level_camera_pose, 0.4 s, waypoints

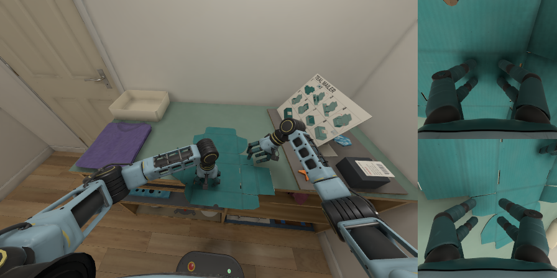R 218 554 403, -45 89 4, -89 -45 9, 36, tips 19 -26 131, 19 26 131, -19 26 131, -19 -26 131. L -6 598 298, 0 100 0, -100 0 9, 36, tips 18 26 131, 19 -26 131, -19 -26 131, -19 26 131. Base. Camera 616, 0 73 68, 100 0 0
R555639351455589504411455509036t500500500i500500500m500500500r500500500 L498650324500600500400500509036t500500500i500500500m500500500r500500500 B500500500

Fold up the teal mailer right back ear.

R559638353449586505415448508036t500499501 L498652324500600500400500509036t500501500
